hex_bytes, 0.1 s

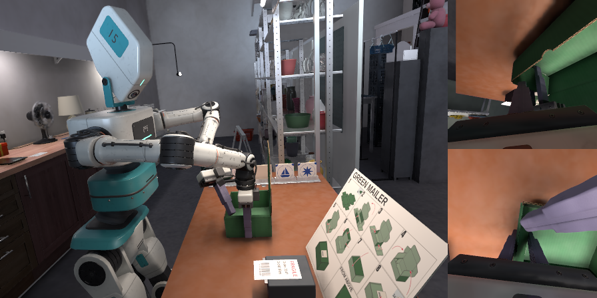R 44 526 926, 0 100 0, 12 0 99, 29. L -12 449 939, 35 74 -57, 78 10 61, 0. Base. Camera 552, -2 23 97, 100 8 0

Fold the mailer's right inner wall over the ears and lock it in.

800800800800800800D75800800800800800800FFF800800800
